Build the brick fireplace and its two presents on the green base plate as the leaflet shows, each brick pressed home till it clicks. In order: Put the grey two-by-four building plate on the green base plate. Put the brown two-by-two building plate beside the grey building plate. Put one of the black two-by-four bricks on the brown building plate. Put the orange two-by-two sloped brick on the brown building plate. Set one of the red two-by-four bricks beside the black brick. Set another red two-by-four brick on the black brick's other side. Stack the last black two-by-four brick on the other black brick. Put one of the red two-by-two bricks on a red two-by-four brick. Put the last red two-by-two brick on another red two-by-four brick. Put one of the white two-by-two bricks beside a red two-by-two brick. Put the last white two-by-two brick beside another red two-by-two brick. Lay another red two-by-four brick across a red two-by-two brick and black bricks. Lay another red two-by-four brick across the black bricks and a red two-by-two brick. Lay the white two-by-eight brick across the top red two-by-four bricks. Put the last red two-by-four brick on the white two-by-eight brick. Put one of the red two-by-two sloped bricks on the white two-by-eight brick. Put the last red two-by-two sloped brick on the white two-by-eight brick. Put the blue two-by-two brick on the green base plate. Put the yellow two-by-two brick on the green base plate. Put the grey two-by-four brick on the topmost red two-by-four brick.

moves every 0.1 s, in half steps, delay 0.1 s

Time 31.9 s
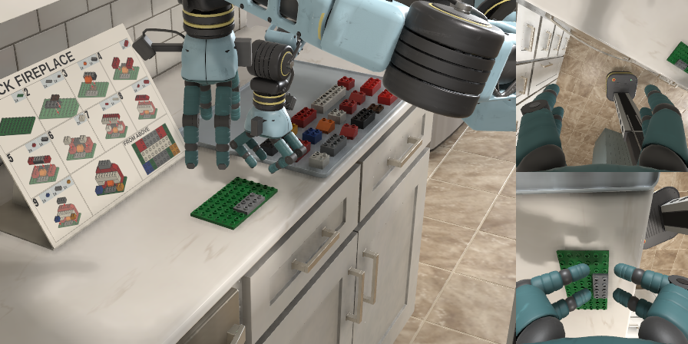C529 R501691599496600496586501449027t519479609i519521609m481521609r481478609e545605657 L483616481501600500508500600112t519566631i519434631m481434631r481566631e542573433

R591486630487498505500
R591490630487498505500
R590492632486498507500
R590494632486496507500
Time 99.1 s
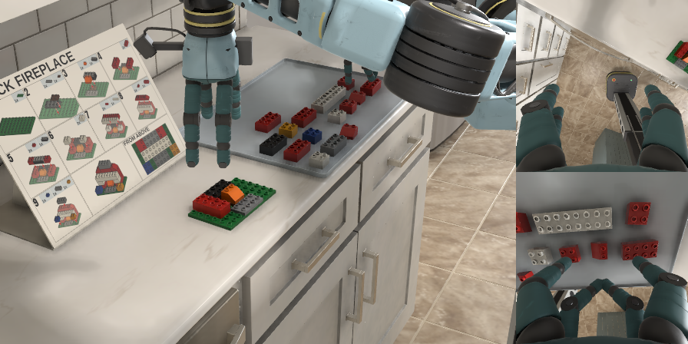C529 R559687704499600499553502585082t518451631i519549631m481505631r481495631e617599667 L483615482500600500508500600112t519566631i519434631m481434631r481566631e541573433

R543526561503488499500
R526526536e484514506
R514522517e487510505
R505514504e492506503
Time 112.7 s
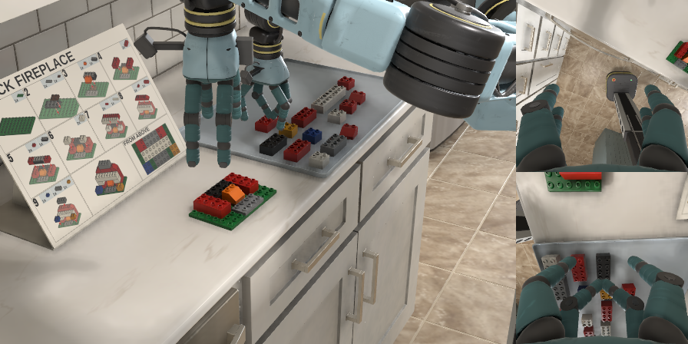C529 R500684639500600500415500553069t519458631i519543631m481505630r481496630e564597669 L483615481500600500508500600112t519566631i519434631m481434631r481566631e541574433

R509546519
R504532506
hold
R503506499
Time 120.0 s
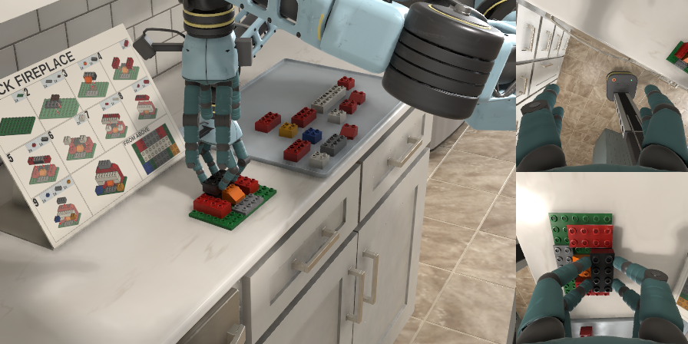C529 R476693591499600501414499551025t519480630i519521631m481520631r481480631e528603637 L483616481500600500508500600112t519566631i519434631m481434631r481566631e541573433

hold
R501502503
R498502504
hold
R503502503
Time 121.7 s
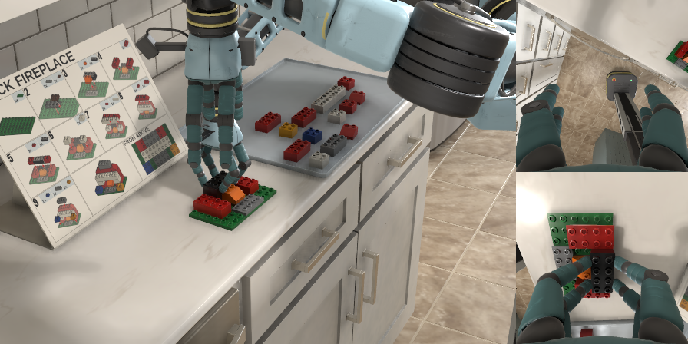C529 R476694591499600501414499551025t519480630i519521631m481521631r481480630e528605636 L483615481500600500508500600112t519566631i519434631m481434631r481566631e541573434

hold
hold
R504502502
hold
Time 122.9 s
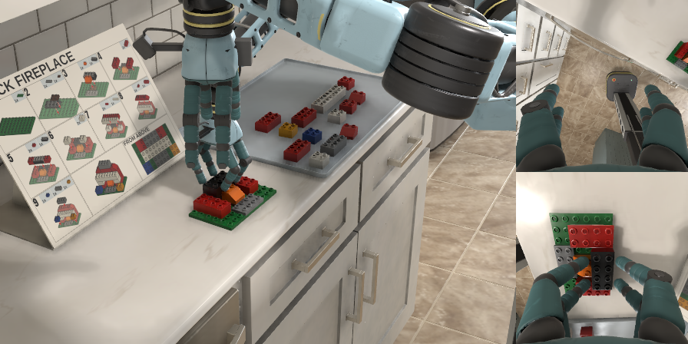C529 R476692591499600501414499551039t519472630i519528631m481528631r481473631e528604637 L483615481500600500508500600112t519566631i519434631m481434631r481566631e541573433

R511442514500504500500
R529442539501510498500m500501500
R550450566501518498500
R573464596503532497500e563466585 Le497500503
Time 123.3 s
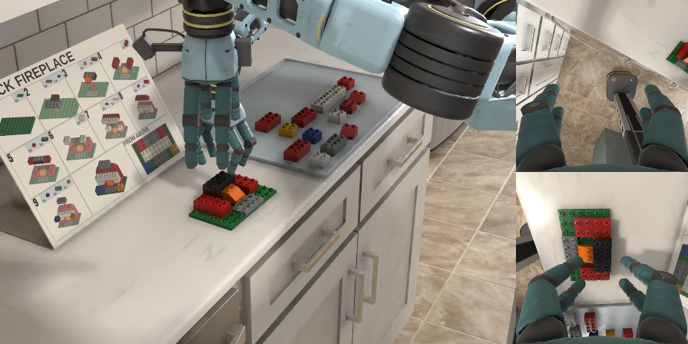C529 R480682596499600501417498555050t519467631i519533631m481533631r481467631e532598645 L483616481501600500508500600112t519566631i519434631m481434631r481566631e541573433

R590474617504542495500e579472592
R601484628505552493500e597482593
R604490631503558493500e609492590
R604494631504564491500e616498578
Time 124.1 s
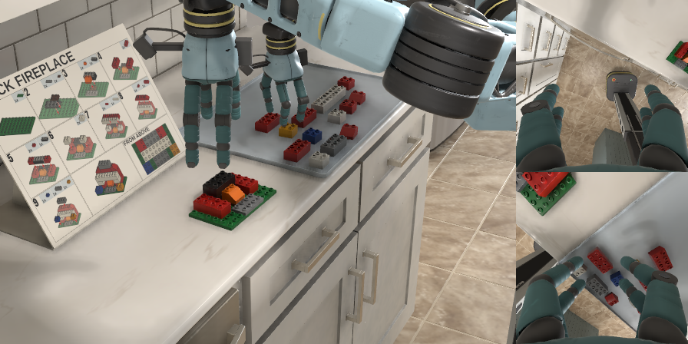C529 R511678636506600503465499594050t519467631i519533631m481533631r481467631e565594670 L483615481500600500508500600112t519566631i519434631m481434631r481566631e541574433

R603506633500572489500
R604508631500568489500
R604510631500566489500
R602516630500560489500
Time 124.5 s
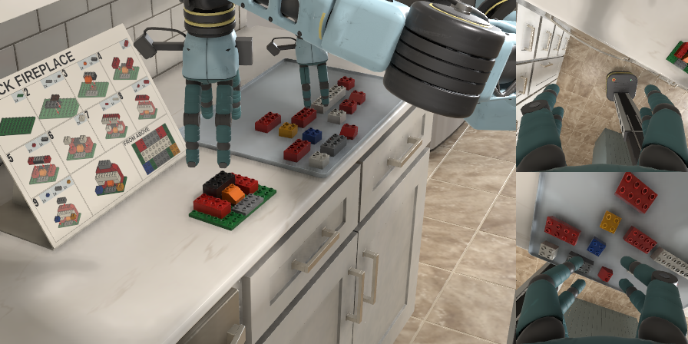C529 R527679658511599498505501600050t519467631i519533631m481533631r481467631e589596674 L483615481500600500508500600112t519566631i519434631m481434631r481566631e541574433

R599522627500554491500e583512486
R591528615501544494500
R581534599500536496500
R563542576502524496500
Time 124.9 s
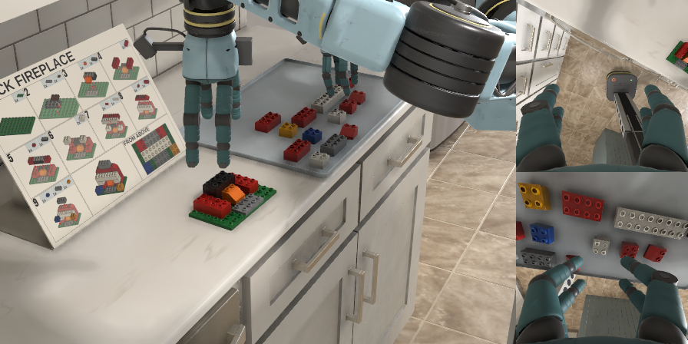C529 R543683678515599493535501594050t519467631i519533631m481533631r481467631e604598672 L483615481500600500508500600112t519566631i519434631m481434631r481566631e541574433

R544546554502516496500
R525540528
R512530512
R505518502
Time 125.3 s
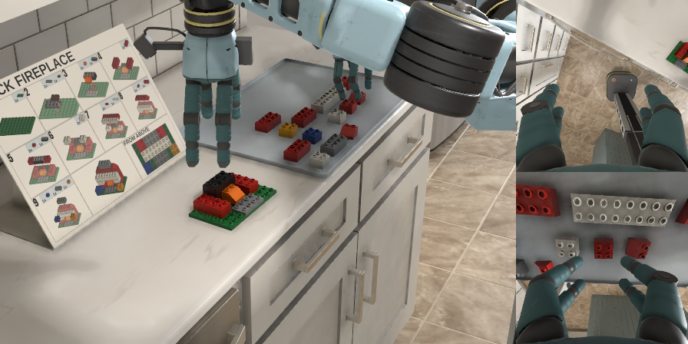C529 R550690687516598492544501590050t519467631i519533631m481533631r481467631e606598671 L483615482500600500508500600112t519566631i519434631m481434631r481566631e541574434

hold
hold
hold
hold
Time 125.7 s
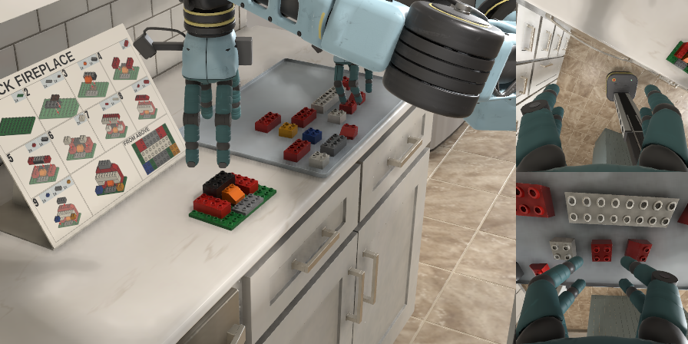C529 R551692688516598492544500590050t519467631i519533631m481533631r481467631e605598672 L483615481500600500508500600112t519566631i519434631m481434631r481566631e541574434

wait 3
R502498496
hold
R502498496
hold
hold
Rm500490500r500509501
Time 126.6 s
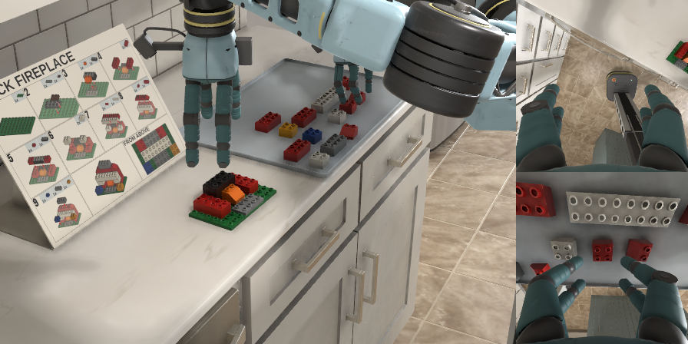C529 R551692687516598492544500590050t519467631i519533631m481533631r481467631e605598672 L483615481500600500508500600112t519566631i519434631m481434631r481566631e541574434

Rm500493502r500506502
Rm500493502r500506502
Rm500492501r500508501
Rm500490500r500509500
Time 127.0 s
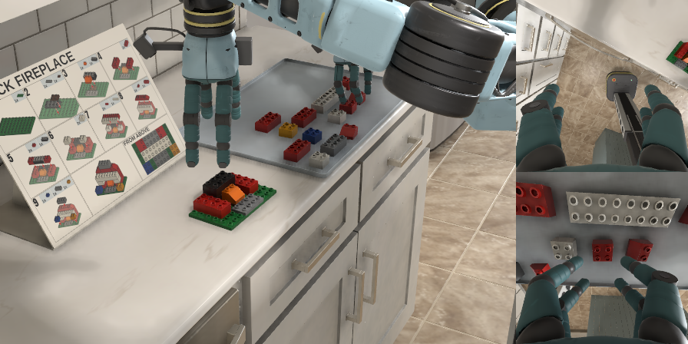C529 R551692687516598492544500590050t519467631i519533631m481525633r481474633e605598672 L483615482500600500508500600112t519566631i519434631m481434631r481566631e541574434

Rm500489499r500510500
Rm500489499r500510499
Rm500490498r500510499
Rr500509499
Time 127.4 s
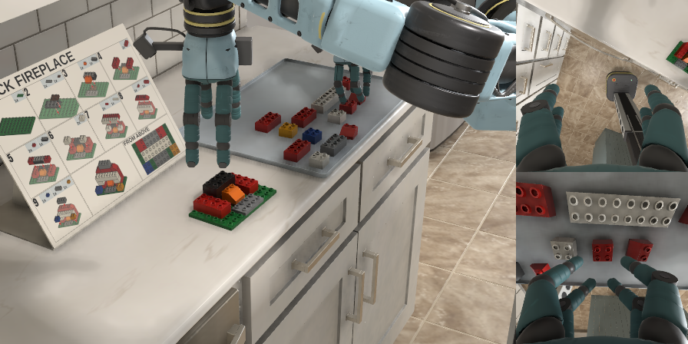C529 R551692687516598492544500590050t519467631i519533631m481514632r481485632e605598672 L483615482500600500508500600112t519566631i519434631m481434631r481566631e541574434

Rr500506499
Rm500498500
hold
hold
R503512499t500505500i500495500m500495500r500504500
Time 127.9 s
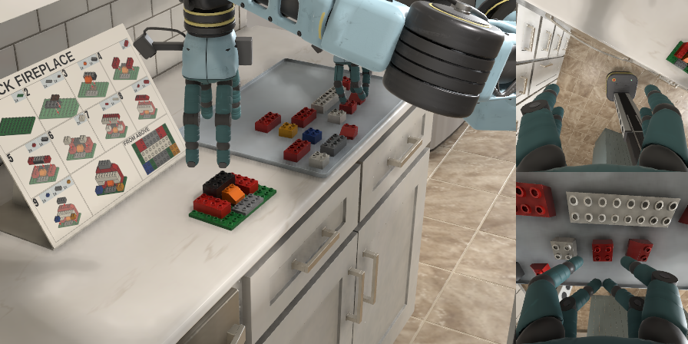C529 R551692687516598492544500590050t519467631i519533631m481509631r481492631e605598672 L483615482500600500508500600112t519566631i519434631m481434631r481566631e541574434

R504526500
R504534500t500505500i500495500m500496500r500504500
R502532501t500505500i500495500e473494506
R503522499t500505500i500495500e481494504
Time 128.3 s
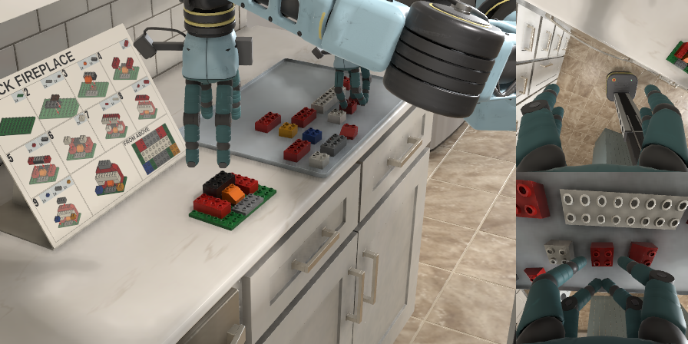C529 R551696687516598492544500590040t519472631i519529631m481507632r481493632e603598672 L483615481500600500508500600112t519566631i519434631m481434631r481566631e541574434

R503510499t500505500i500495500e490492502
Rt500505500i500495500
Rt500505500i500495500
Rt500503500i500498500
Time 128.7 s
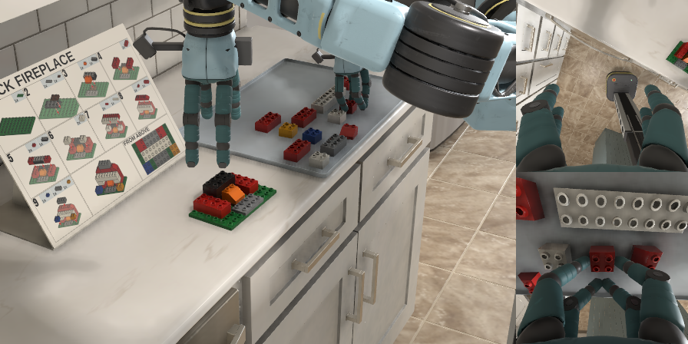C529 R551698688516598492544500590030t519478631i519524631m481507632r481493632e600597673 L483615482500600500508500600112t519566631i519434631m481434631r481566631e541574433

Rt499504499i500493498m500490496r500510496
Rt499508497i500486495m500484492r500516492
Rt500511496i500481493m500479489r500521489
Rt500511496m500480489
Rt500512496i500481494m500480489
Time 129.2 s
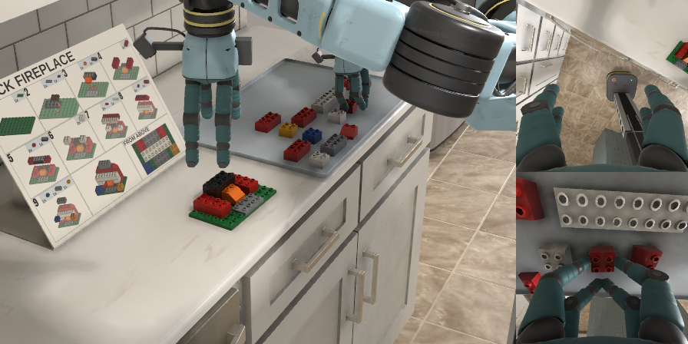C529 R551698688516598492544500590026t518479631i519522631m481505632r481495632e600597673 L483615482500600500508500600112t519566631i519434631m481434631r481566631e541574434

Rt500511496
hold
hold
R501488498
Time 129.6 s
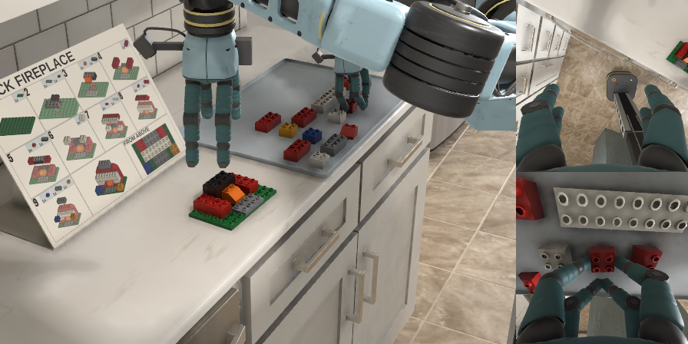C529 R551698688516598492544500590026t518480630i519522631m481505632r481495632e600597673 L483615482500600500508500600112t519566631i519434631m481434631r481566631e541574434

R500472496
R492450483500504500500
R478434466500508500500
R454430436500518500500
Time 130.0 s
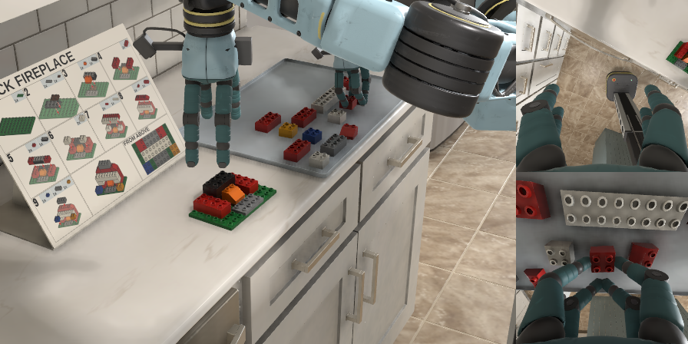C529 R550693686515598492545500589026t519480630i519522631m481505632r481495632e604597672 L483615482500600500508500600112t519566631i519434631m481434631r481566631e541574434

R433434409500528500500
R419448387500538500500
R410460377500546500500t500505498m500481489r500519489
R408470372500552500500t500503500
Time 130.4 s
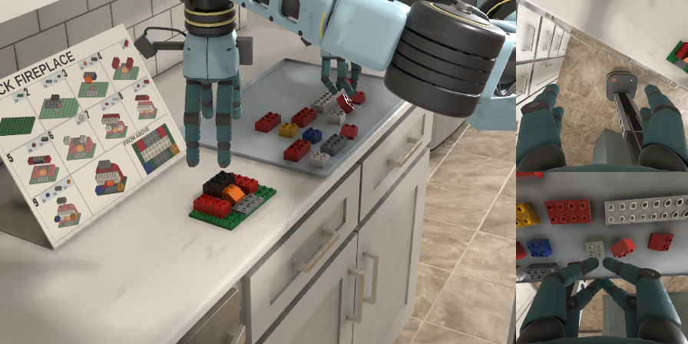C529 R540684674514599491557500582001t519490627i519507626m481505632r481495632e601596672 L483615481500600500508500600112t519566631i519434631m481434631r481566631e541574434

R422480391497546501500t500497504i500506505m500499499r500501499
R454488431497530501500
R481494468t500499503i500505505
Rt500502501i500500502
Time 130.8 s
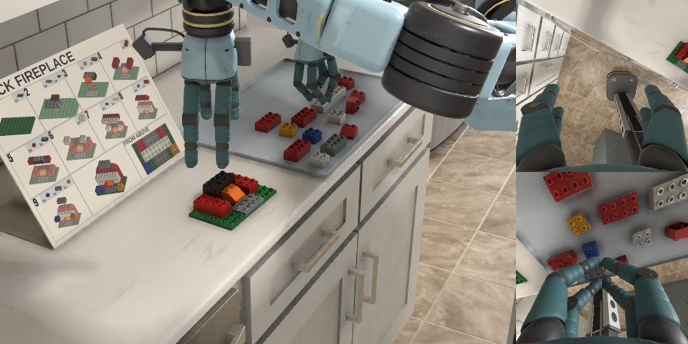C529 R527680656511599487576500565004t519488630i519508629m481507632r481493632e591596674 L482616481500600500508500600112t519566631i519434631m481434631r481566631e541574433

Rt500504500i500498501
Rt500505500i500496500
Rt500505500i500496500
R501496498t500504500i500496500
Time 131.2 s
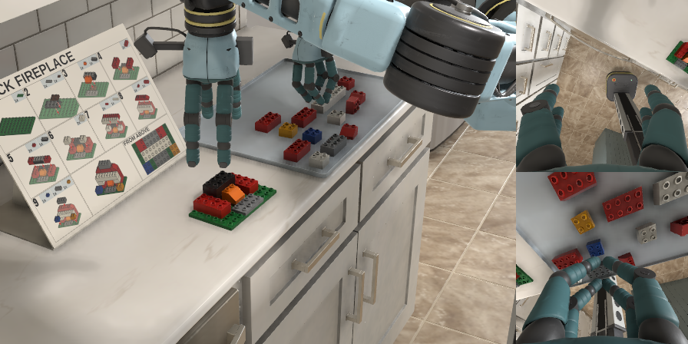C529 R526680655511599487577500564000t519492631i519508631m481507632r481493632e590596674 L483615481500600500508500600112t519566631i519434631m481434631r481566631e541574433

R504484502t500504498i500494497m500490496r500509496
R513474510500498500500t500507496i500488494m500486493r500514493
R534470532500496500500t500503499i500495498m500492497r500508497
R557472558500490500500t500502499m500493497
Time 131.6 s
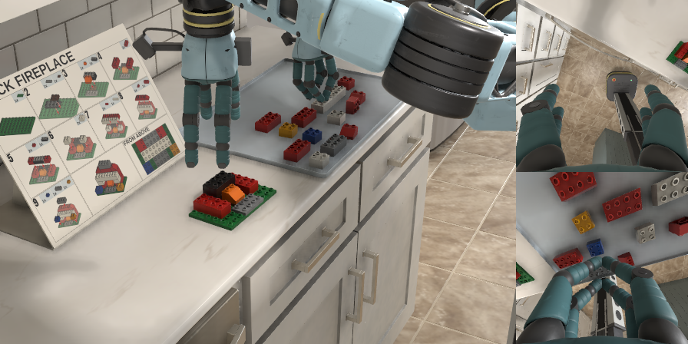C529 R526678655511599487577500564000t519494631i519506631m481506631r481494632e592596674 L483616481500600500508500600112t519566631i519434631m481434631r481566631e541574433

R582484587500484500500m500494497r500506497
R598496605500478500500m500494497
R607512613501474498500t500502499e577496479
R604528610501474498500i500496498e561500481
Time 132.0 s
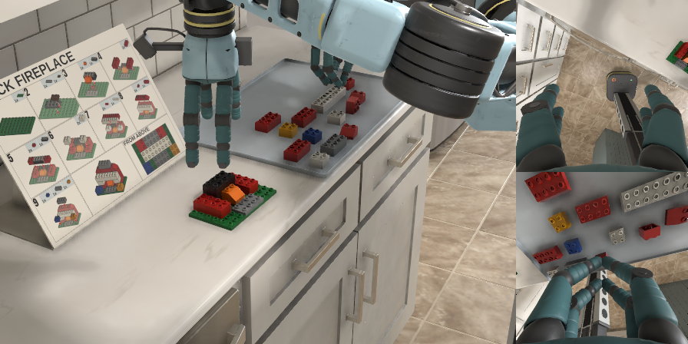C529 R538674668511599487572501570000t519494631i519506631m481506631r481494632e604595672 L483615481500600500508500600112t519566631i519434631m481434631r481566631e541574433

R591548595501480498500m500494497e536502488
R572562575501486498500m500495497e513502495
R550568551503492499500r500506497e496506500
R528564530503494499500e484502506
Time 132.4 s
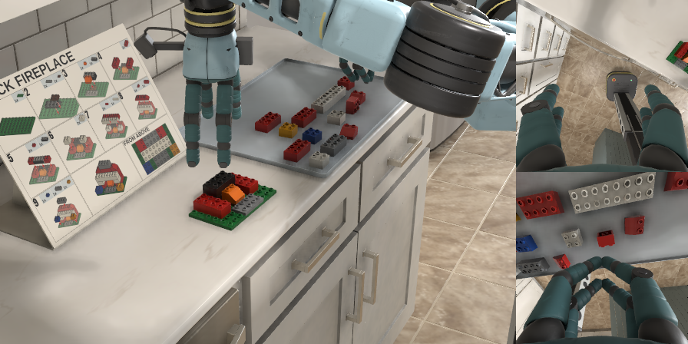C529 R554681685513598488562501578000t519493631i519506631m481506631r481494631e613595669 L483615481500600500508500600112t519566631i519434631m481434631r481566631e541574434

R514548513t500502499r500505498e482504505
R507532503m500495498
R503516499
hold
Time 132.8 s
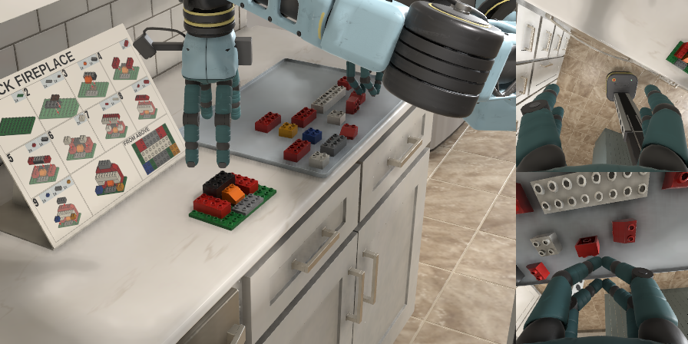C529 R557691689514598489560500580000t519493631i519506631m481506631r481494631e610596670 L483615482500600500508500600112t519566631i519434631m481434631r481566631e541574434

hold
Rr500504498
Ri500497498
Rt500497500i500503500m500501499r500498499
Rt500495499i500504500m500504500r500496500
Rt500495499m500503500r500497500
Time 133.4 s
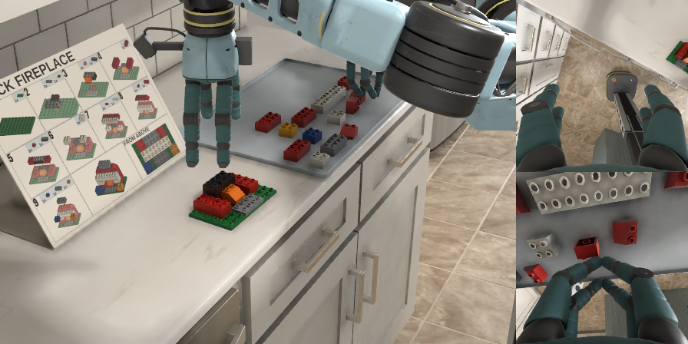C529 R558692689514598489560500580000t519492631i519507630m481507631r481493631e610596670 L483615482500600500508500600112t519566631i519434631m481434631r481566631e541574434

Rt500494500i500503499r500499500
Rt500492501i500503499
Rt500491501i500504500m500499500
Rt500491501i500505501
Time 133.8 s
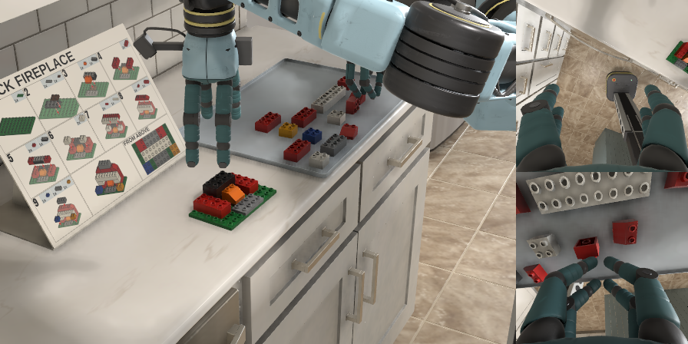C529 R558692689514598489560500580011t519484630i519511630m481509631r481491631e610596670 L483615482500600500508500600112t519566631i519434631m481434631r481566631e541574434

Rt500492501i500505501r500501500
Rt500492500i500505500
Rt500492500i500505500
Rt500492499i500505500
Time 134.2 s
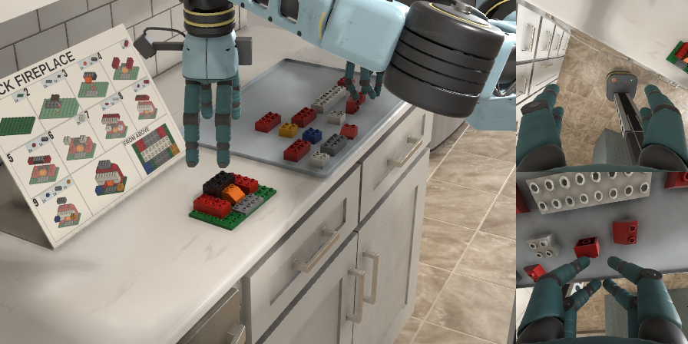C529 R558692689514598489560500580025t519475631i519516631m481509631r481491631e610596670 L483615482500600500508500600112t519566631i519434631m481434631r481566631e541574434

Rt500495500i500506501
Ri500506501
Ri500506500
Ri500505500
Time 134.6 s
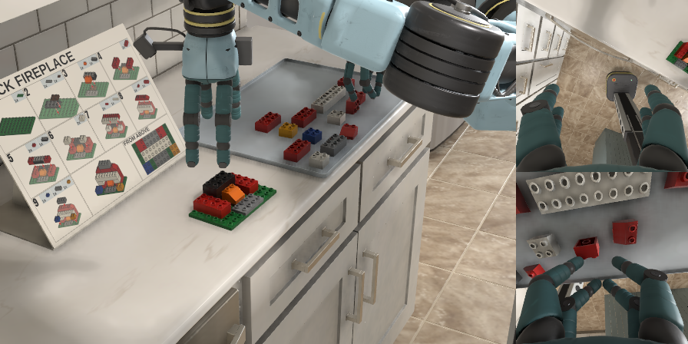C529 R558692689514598489560500580038t519468631i519522631m481508631r481492631e610596670 L483615482500600500508500600112t519566631i519434631m481434631r481566631e541574434

R501494498i500505500
R501484498501500503500i500505500
R500476496504496506500i500505500
R495476491512488518500i500505500
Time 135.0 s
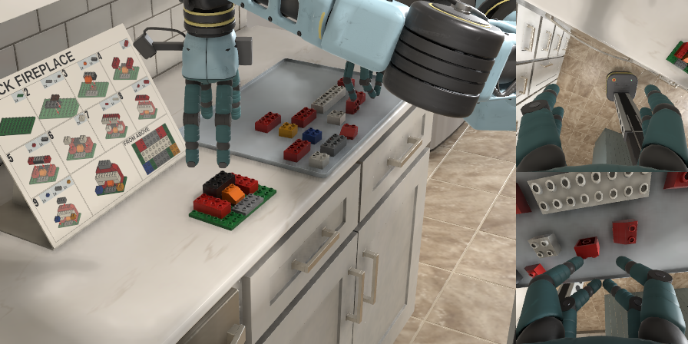C529 R557691689514598490560500580044t519467631i519528631m481508631r481492631e610596670 L483615482500600500508500600112t519566631i519434631m481434631r481566631e541574434

R490484487520480529500
R485498485522476534500
R484508482519476532500
R489516486512484523500
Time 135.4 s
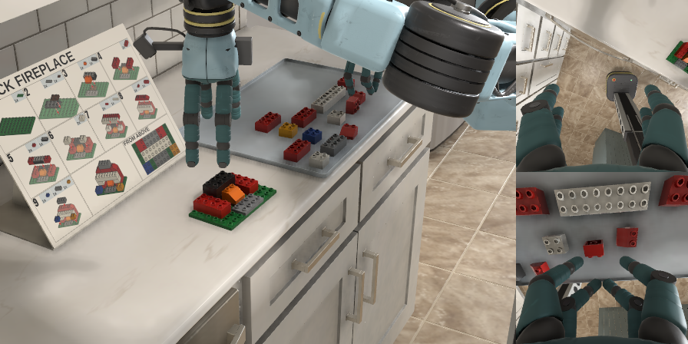C529 R555688688501600500553500585048t519467631i519532631m481508631r481492631e618595667 L483615482500600500508500600112t519566631i519434631m481434631r481566631e541574434

R494518493
hold
R501506498
hold
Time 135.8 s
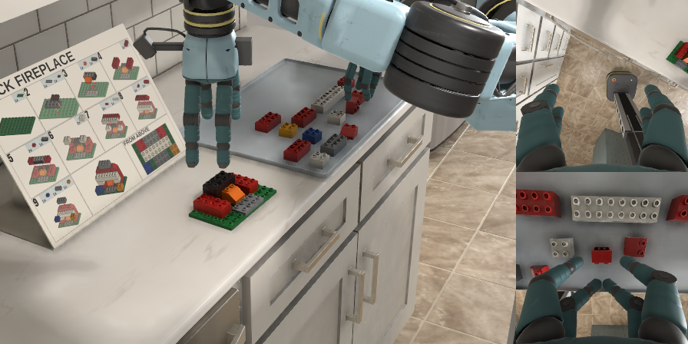C529 R553691686491600505546500589049t519467631i519532631m481508631r481492631e620594666 L483616481500600500508500600112t519566631i519434631m481434631r481566631e541574434

hold
hold
Rt500503500i500498500
Rt500504500i500496500
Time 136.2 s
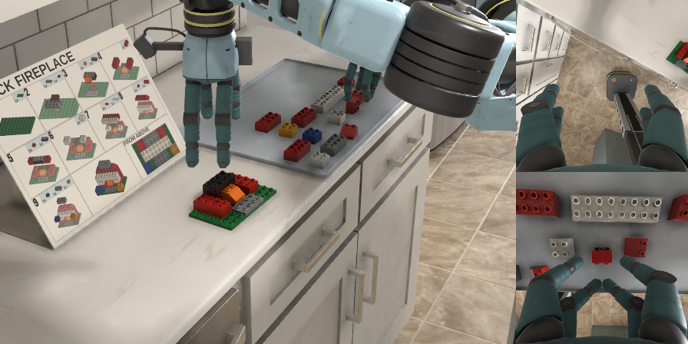C529 R554691686491599505546500589049t519467631i519532631m481508631r481492631e620594666 L483615481500600500508500600112t519566631i519434631m481434631r481566631e541574434

Rt500504500
hold
hold
hold
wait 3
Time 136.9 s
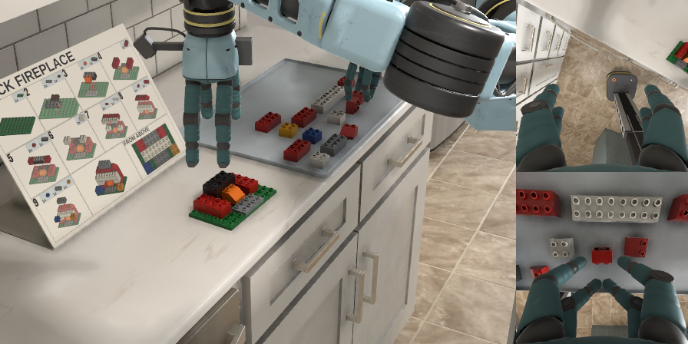C529 R554691686491600505546500589041t519472631i519529631m481508631r481492631e620594666 L483615481500600500508500600112t519566631i519434631m481434631r481566631e541574434

R503508499502498501500
R502518501e495506502
R500528500e489508506
R500532500e483508508
R501532498e483506508
